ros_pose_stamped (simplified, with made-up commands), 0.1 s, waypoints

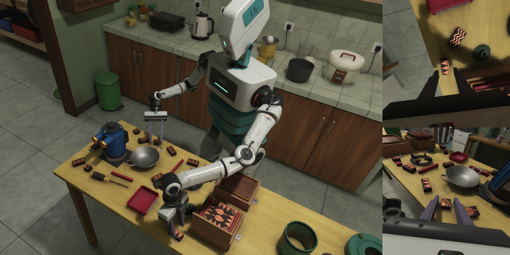R 429 -156 28, 36 73 -58, 89 -45 0, 47. L 606 373 58, -6 15 -99, -93 -38 0, 47. Base. Camera 912 826 1056, -45 -62 -65, -84 54 7
right_pose: {position: {x: 0.4289, y: -0.1564, z: 0.0279}, orientation: {x: -0.758, y: -0.466, z: -0.387, w: 0.241}}
right_gripper: {position: 0.0473}
left_pose: {position: {x: 0.6057, y: 0.3728, z: 0.0578}, orientation: {x: -0.827, y: 0.556, z: 0.065, w: 0.046}}
left_gripper: {position: 0.0473}
base: {forward: 0.0000, left: 0.0000, turn_left: 0.000}

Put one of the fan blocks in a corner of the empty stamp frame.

right_pose: {position: {x: 0.4289, y: -0.1565, z: 0.0282}, orientation: {x: -0.758, y: -0.463, z: -0.391, w: 0.243}}
right_gripper: {position: 0.0073}
left_pose: {position: {x: 0.6056, y: 0.3729, z: 0.0580}, orientation: {x: -0.829, y: 0.555, z: 0.063, w: 0.044}}
left_gripper: {position: 0.0479}
base: {forward: -0.0007, left: 0.0000, turn_left: -0.001}
